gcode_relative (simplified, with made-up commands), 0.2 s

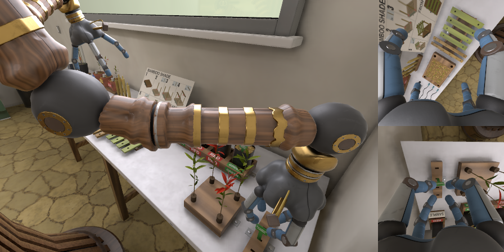R 488 -618 136, 0 10 -99, 71 70 7, 40, tips 0 -30 179, 30 0 179, 0 30 179, -30 0 179. L 519 203 367, 32 -3 -95, -31 -95 -8, 195, tips 0 110 179, 110 0 179, 0 -110 179, -110 0 179. Base. Camera 157 -636 561, 64 56 -53, 67 -74 2

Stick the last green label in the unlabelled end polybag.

T1 G91 G1 X-0.8 Y0.3 Z-16.0 A0.0 B0.0 C0.0 S31.0
T1 M100 (thumb) 0.0 5.1 0.0
T1 M100 (index) -5.1 0.0 0.0
T1 M100 (middle) 0.0 -5.1 0.0
T1 M100 (ring) 5.1 0.0 0.0
